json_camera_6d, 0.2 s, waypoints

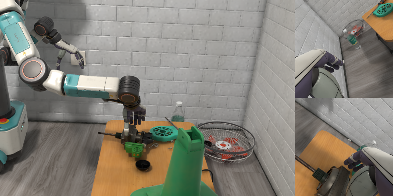R -68 114 1198, -6 93 35, 18 -34 92, 90, tips 15 -5 122, 21 99 120, 4 100 123, -12 100 120, -28 98 100. L -369 -150 1484, -4 91 41, -98 5 -20, 93, tips 15 10 122, 21 -103 119, 4 -105 123, -13 -106 119, -28 -102 98. Camera 951, 4 -91 -41
{"right": {"position": [-0.068, 0.114, 1.198], "rotation": [-0.982, -0.116, 0.147, 0.178, -0.337, 0.925], "gripper": 0.090, "thumb": [0.015, -0.005, 0.122], "index": [0.021, 0.099, 0.120], "middle": [0.004, 0.100, 0.123], "ring": [-0.012, 0.100, 0.120], "little": [-0.028, 0.098, 0.100]}, "left": {"position": [-0.369, -0.150, 1.484], "rotation": [0.205, 0.414, -0.887, -0.978, 0.049, -0.203], "gripper": 0.093, "thumb": [0.015, 0.010, 0.122], "index": [0.021, -0.103, 0.119], "middle": [0.004, -0.105, 0.123], "ring": [-0.013, -0.106, 0.119], "little": [-0.028, -0.102, 0.098]}}

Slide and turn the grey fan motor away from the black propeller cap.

{"right": {"position": [-0.068, 0.130, 1.205], "rotation": [-0.981, -0.114, 0.155, 0.185, -0.334, 0.924], "gripper": 0.090, "thumb": [0.015, -0.006, 0.122], "index": [0.021, 0.100, 0.120], "middle": [0.004, 0.101, 0.123], "ring": [-0.012, 0.100, 0.120], "little": [-0.028, 0.098, 0.101]}, "left": {"position": [-0.370, -0.150, 1.484], "rotation": [0.205, 0.413, -0.887, -0.978, 0.049, -0.203], "gripper": 0.093, "thumb": [0.015, 0.010, 0.122], "index": [0.021, -0.103, 0.119], "middle": [0.004, -0.105, 0.123], "ring": [-0.013, -0.106, 0.119], "little": [-0.028, -0.101, 0.098]}}
